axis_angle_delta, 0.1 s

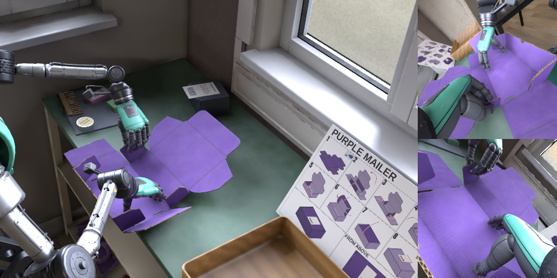R 450 -65 15, 2 0 -100, 92 40 2, 96, tips 15 -9 123, 21 106 124, 4 107 125, -12 107 122, -28 105 102. L 520 129 71, -5 -1 -100, -6 100 0, 6, tips 15 -34 125, 21 -57 125, 4 -53 126, -12 -55 122, -27 -59 110. Base. Camera -31 -1057 1141, 45 64 -62, 83 -55 5

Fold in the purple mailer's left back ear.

right position: -0.3 -0.2 -1.2; rotation: -0.28 0.95 -0.14 1.8; gripper: 9.6; thumb: 0.2 0.2 0.0; index: 0.0 0.1 0.0; middle: -0.1 -0.1 0.2; ring: 0.0 0.0 0.0; little: 0.0 0.0 0.0
left position: 0.1 0.0 -0.1; rotation: -0.01 1.00 -0.03 0.1; gripper: 0.0; thumb: 0.0 -0.4 0.0; index: 0.0 0.4 0.0; middle: 0.0 0.3 0.0; ring: 0.0 0.3 0.0; little: 0.0 0.6 0.0
base: 0.0 0.0 0.0
